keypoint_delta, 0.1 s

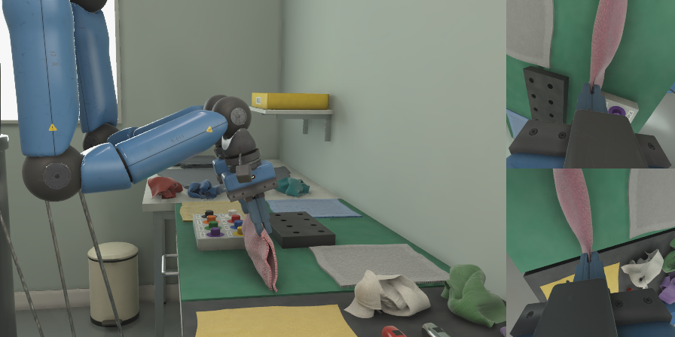R 22 263 952, 28 96 5, 94 -28 18, 5. L -9 261 1123, 28 96 5, -94 28 -18, 5. Base. Camera 1181, 0 15 99, 100 -1 0

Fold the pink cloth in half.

R479513496519495503510495502 L479513496519495503510495502 B500500500
